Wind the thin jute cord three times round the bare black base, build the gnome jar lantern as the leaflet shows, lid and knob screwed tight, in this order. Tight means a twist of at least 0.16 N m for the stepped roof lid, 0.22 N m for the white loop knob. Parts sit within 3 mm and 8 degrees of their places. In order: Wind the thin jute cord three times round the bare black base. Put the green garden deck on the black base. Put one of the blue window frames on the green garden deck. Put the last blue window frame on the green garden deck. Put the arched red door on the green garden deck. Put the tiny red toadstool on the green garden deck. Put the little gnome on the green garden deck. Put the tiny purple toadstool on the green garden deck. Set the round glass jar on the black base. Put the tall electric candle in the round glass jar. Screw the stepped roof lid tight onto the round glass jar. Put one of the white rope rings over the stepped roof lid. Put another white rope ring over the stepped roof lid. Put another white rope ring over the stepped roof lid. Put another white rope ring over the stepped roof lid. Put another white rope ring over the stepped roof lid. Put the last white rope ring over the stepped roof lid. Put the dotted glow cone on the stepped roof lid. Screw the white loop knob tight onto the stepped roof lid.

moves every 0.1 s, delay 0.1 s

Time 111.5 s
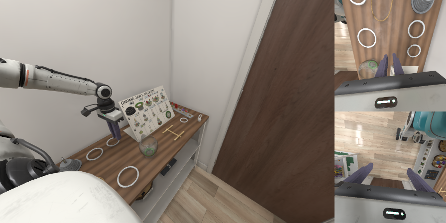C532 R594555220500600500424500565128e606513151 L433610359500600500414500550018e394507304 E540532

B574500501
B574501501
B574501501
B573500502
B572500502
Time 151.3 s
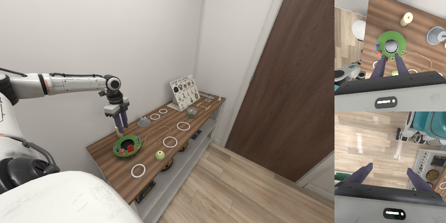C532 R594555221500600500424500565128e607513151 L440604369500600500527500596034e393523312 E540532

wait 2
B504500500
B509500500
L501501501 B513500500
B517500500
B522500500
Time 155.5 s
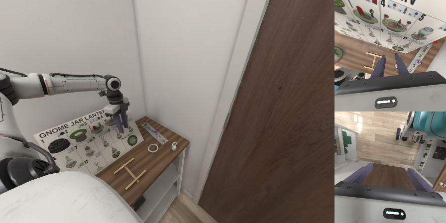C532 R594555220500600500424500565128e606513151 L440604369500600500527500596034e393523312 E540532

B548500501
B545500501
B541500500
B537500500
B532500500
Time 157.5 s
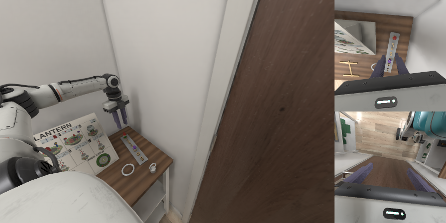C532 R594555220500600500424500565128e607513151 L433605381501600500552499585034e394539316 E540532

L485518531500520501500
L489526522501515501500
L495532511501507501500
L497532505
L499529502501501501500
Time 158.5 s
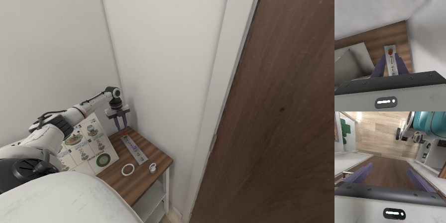C532 R594555220500600500424500565128e607513151 L426625393500600500574500567034e405561322 E540532

Le498495500
Le496489500
Le496486501
Le496486500
Le497486501
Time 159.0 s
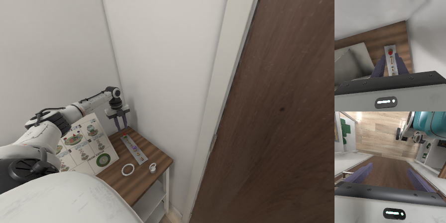C532 R594555220500600500424500565128e607513151 L426625393500600500574500567034e403557322 E540532

Le497486500
Le498487501
hold
Le499492500
hold
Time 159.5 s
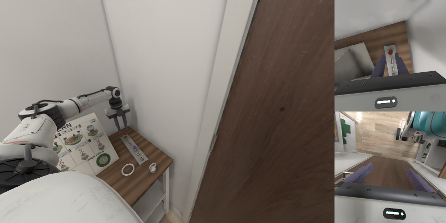C532 R594555220500600500424500565128e606513151 L426625394500600500574500567034e402551322 E540532

Le500491502
hold
Le499493500
Le500492502
hold
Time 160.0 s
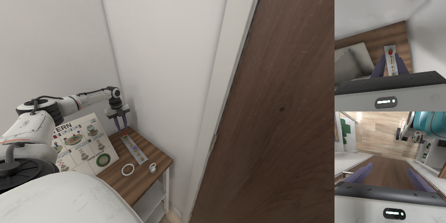C532 R594555220500600500424500565128e607513151 L426625393500600500574500567034e402547323 E540532

Le500494501
hold
Re500501500 Le500493501
hold
Re500500501 Le500493501
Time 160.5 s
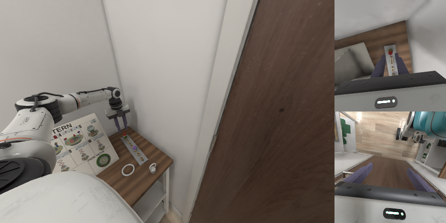C532 R594556220500600500424500565128e607513151 L426626393500600500574500567034e403544324 E540532

hold
Re500500500 Le501493501
hold
Re500500501 Le502492501
hold
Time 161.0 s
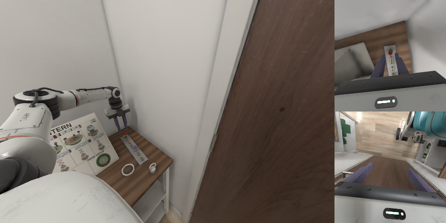C532 R594555220500600500424500565128e607513151 L426625394500600500574500567034e403541324 E540532

Re500500500 Le502491501
Le504490502
Le504490502
hold
hold
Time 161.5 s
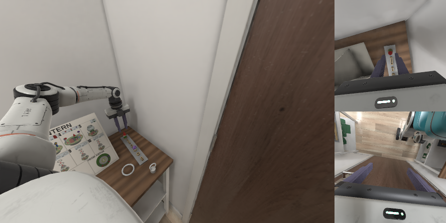C532 R594555220500600500424500565128e607513151 L426625394500600500574500567034e405536325 E540532

hold
hold
L499512500500501500500
L499523501
L500527501500501500500
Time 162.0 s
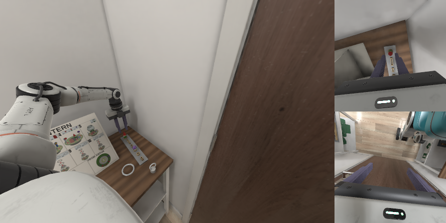C532 R594555221500600500424500565128e607513151 L426629394500600500575500566034e405536326 E540532

L501526500e506510505
L500522500e503511503
L500516501e502509502
L500509500e502504502
Le500501501
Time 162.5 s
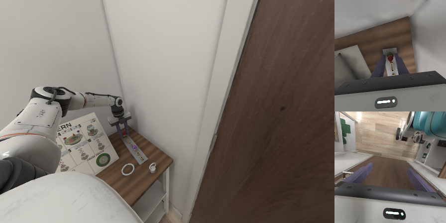C532 R594555220500600500424500565128e607513151 L426640394500600500575500566034e409540328 E540532

hold
L500500500500500500466
hold
hold
hold
hold
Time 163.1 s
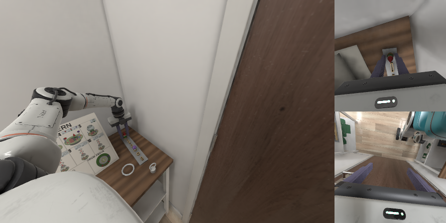C532 R594555220500600500424500565128e607513151 L426640394500600500575500566026e409540328 E540532

hold
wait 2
L500490500
L500480500e489500494
L500470499e486500491
L499464499e487497491
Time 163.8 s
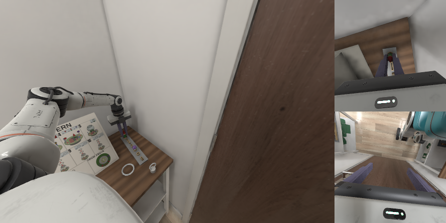C532 R594555220500600500424500565128e607513151 L426636394500600500575500566017e407540327 E540532

L500460500e490496494
L500461500
L501462498499497500500
L502464494500491500500
L505474484500477500500
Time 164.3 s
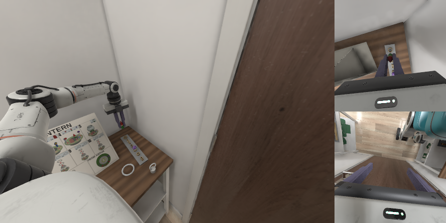C532 R594555220500600500424500565128e607513151 L426615393500600500574500567017e401539323 E540532

L509485475499462500500
L511494469499454500500
L512498467499450500500
L512501466499449499500
L512501466499449499500
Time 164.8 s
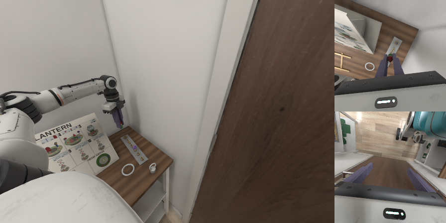C532 R594555220500600500424500565128e607513151 L431607380500600501514499599018e393541314 E540532

Re500500501 L512501466499449499500e489511485
L512501466498449499500
L512502467498450499500
L511504468499453500500
L509505474499462500500
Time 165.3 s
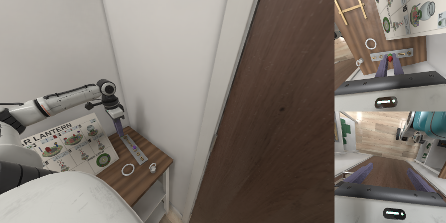C532 R594555220500600500424500565128e607513151 L437607362500600501427499568017e386546306 E540532

L506504483499473499500
L503503492499485499500e499506497
L501501497e500505499
Le500501500
hold
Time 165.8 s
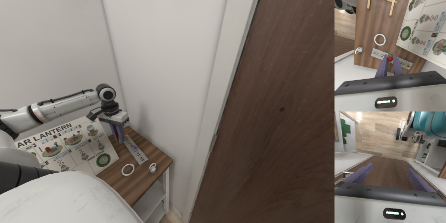C532 R594555220500600500424500565128e607513151 L439609354500600500405500531017e384548303 E540532

hold
hold
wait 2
B496500500
B491500500
B486500500
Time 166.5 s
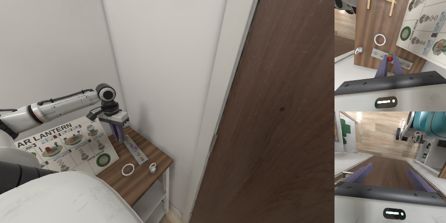C532 R594555220500600500424500565128e606513151 L439609354500600500405500531017e384548302 E540532

B481500500
B476500499
B472500499
B468500500
B463500500
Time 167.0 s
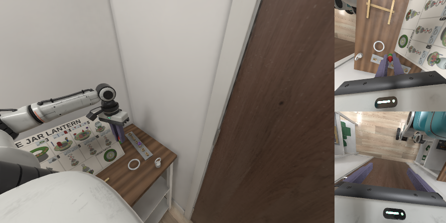C532 R594555220500600500424500565128e607513151 L439609354500600500405500531017e384548303 E540532

B459500499
B456500499
B452500499
B448500499
B445500499
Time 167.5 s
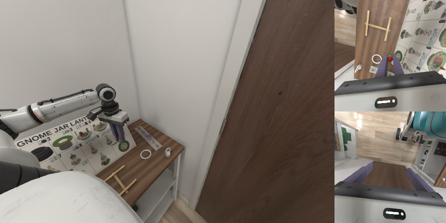C532 R594555220500600500424500565128e606513151 L439609354500600500405500531017e384548303 E540532

B442500499
B439500499
B436500499
B434500499
B432500499
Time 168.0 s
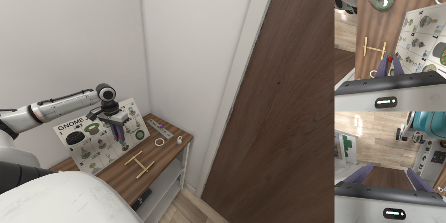C532 R594555220500600500424500565128e607513151 L439609354500600500405500531017e384548303 E540532

B430500499
B428500499
B427500499
B426500499
B426500499
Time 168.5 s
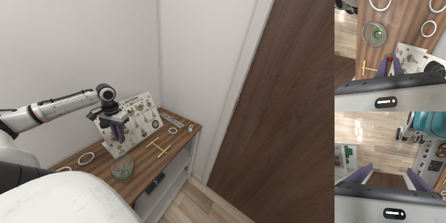C532 R594555220500600500424500565128e607513151 L439609354500600500405500531017e384548303 E540532

B426500499
B426500499
B426500499
B426500499
B427500499
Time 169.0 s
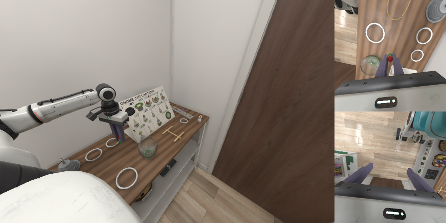C532 R594555220500600500424500565128e607513151 L439609354500600500405500531017e384548303 E540532

B429501499
B431501499
B432500499
B434500499
B437500499
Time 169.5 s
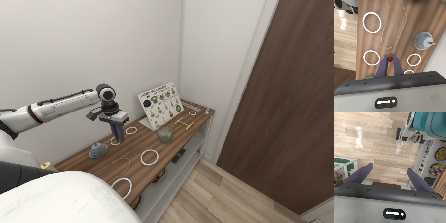C532 R594555220500600500424500565128e607513151 L439609354500600500405500531017e384548303 E540532

B440500499
B443500499
B445500499
B449500499
B453500499
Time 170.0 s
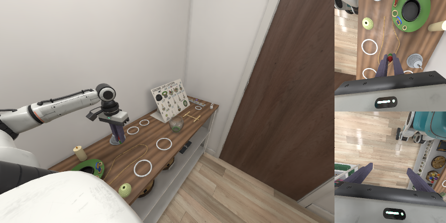C532 R594555221500600500424500565128e607513151 L439609354500600500405500531017e384548303 E540532

B456500499
B460500499
B465500499
B469500500
B473500500
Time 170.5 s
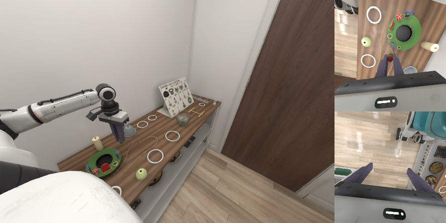C532 R594555221500600500424500565128e607513151 L440609354500600500405500531017e385548303 E540532

B478500500
B482500500
B487500500
B492500499
hold
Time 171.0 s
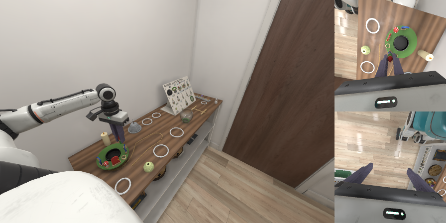C532 R594555221500600500424500565128e607513151 L439609354500600500405500531017e384548303 E540532

hold
hold
hold
hold
L502504491
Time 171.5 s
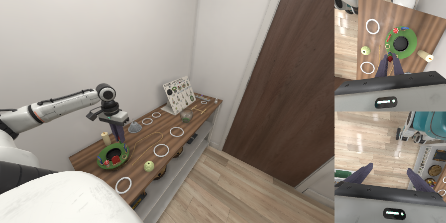C532 R594555220500600500424500565128e607513151 L439609354500600500405500531017e384548303 E540532

L503508484500499500500
L502512486
L501514492
L501510497
hold
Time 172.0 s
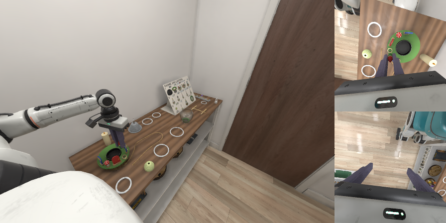C532 R594555221500600500424500565128e607513151 L440614348500600500405500531017e383549300 E540532

hold
hold
hold
L500514500
L500528500
L499532500
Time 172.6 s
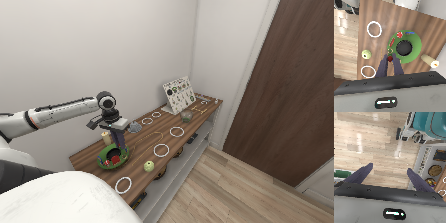C532 R594555221500600500424500565128e607513151 L440617348500600500405500531017e383549300 E540532

L500528500e501502501
L500517500e500502500
hold
L500501499
hold
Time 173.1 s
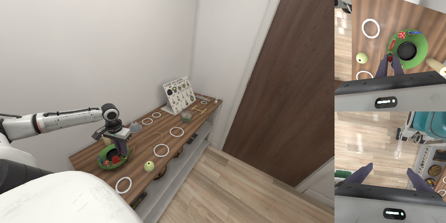C532 R594555220500600500424500565128e607513151 L440629348500600500405500531017e383549301 E540532

hold
hold
L500502500
L500505500
L500509500
L500510500
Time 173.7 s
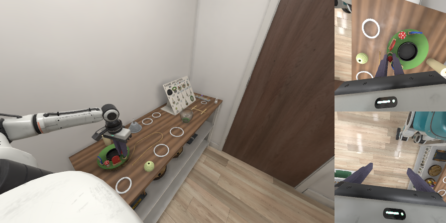C532 R594555220500600500424500565128e607513151 L440630348500600500405500531017e383548301 E540532

L500506500
hold
hold
L500500500500500500515
hold
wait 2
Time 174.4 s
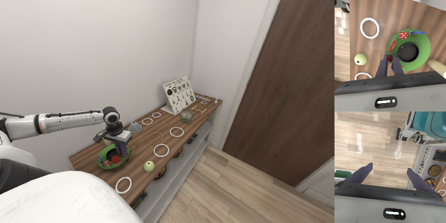C532 R594555220500600500424500565128e607513151 L440632348500600500405500531017e384548302 E540532

hold
hold
L500498500
L500490500
L500481500
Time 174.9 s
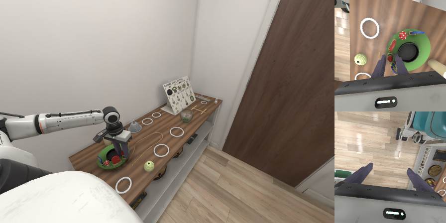C532 R594555220500600500424500565128e607513151 L440632348500600500405500531032e384548302 E540532

L500473500
L500470501500498500500
L502471505500492500500e502502503
L504474510499483500504e505501509
L507481518499468500500
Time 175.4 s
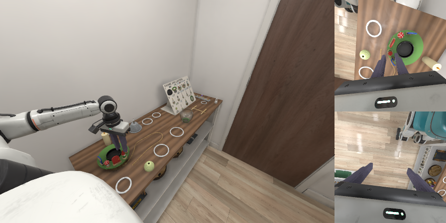C532 R594555221500600500424500565128e607513151 L441618349500600501403500526032e383549300 E540532

L509488524500457500506
L510492526500453500500
L509493525500455500500
L507494520500464500500
L505495514500475500500
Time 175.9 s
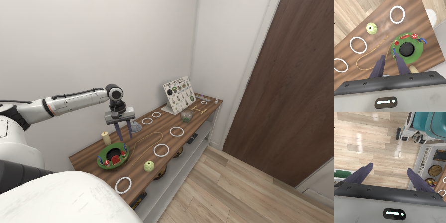C532 R594555220500600500424500565128e607513151 L445611361500600500412500453038e389544311 E540532

L503497507500487500500
L501499503501496500500
hold
hold
L500500500500500500500
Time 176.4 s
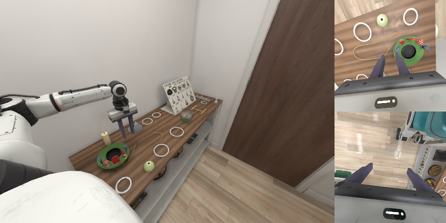C532 R594555220500600500424500565128e607513151 L447609365500600500426500433038e392542313 E540532

B503500500
B507500500
B512500500
B517500500
B522500500
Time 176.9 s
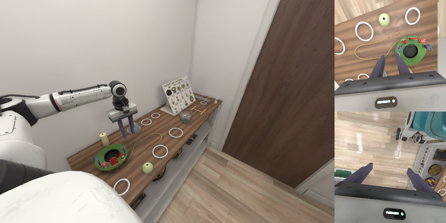C532 R594555221500600500424500565128e606513150 L447609365500600500426500433038e391542313 E540532

B527500501
B531500501
L500501500 B536500500
B540500500
B544500501
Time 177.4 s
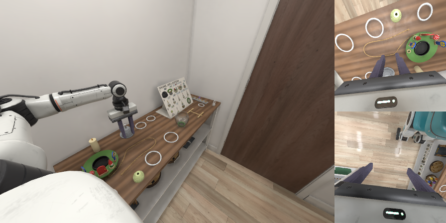C532 R594555221500600500424500565128e605513149 L447610365500600500426500433038e390542312 E540532

B547500501
B551500500
B555500500
B559500501
B561500501
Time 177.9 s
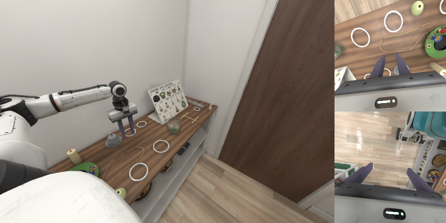C532 R594555221500600500424500565128e605513148 L447610365500600500426500433038e390542311 E540532

B564500501
B566500501
B568500501
B570500501
B572500501
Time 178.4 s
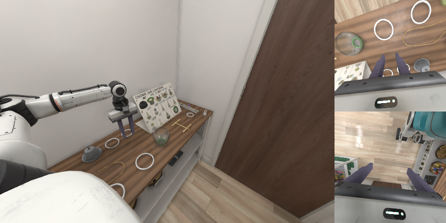C532 R594555220500600500424500565128e604513148 L447610365500600500426500433038e389542310 E540532

B573500501
B574500500
B574500500
B574500501
B574500501
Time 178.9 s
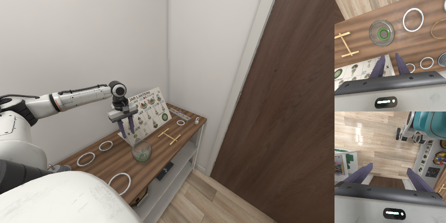C532 R594555220500600500424500565128e604513148 L447610365500600500426500433038e389542310 E540532

B573500501
B573500501
B572500501
B570500501
B568500501
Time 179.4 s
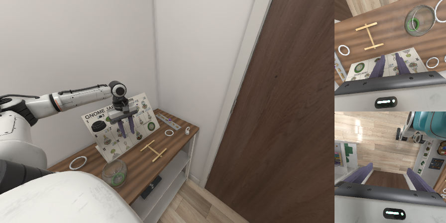C532 R594555220500600500424500565128e604513148 L447610365500600500426500433038e389542310 E540532

B566500501
B564501501
B561501501
L500500500 B558500500
B555499500
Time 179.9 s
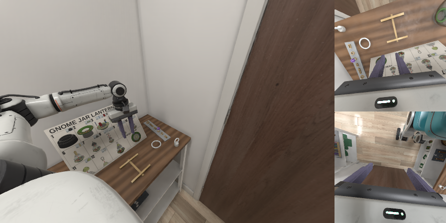C532 R594555220500600500424500565128e605513148 L447610365500600500426500433038e390542311 E540532

B551500501
B548500501
B544500500
B540500500
B535500501
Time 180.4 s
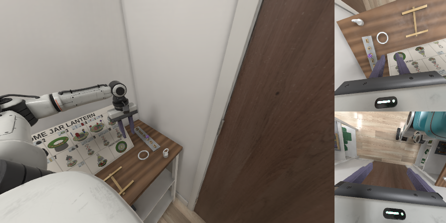C532 R594555220500600500424500565128e605513149 L447610365500600500426500433038e390542311 E540532

B531500501
B526500500
B521500500
B517500500
B512500500
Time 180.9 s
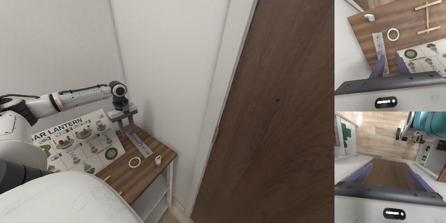C532 R594555220500600500424500565128e606513150 L447610365500600500426500433038e391542313 E540532

B507500500
hold
hold
hold
hold
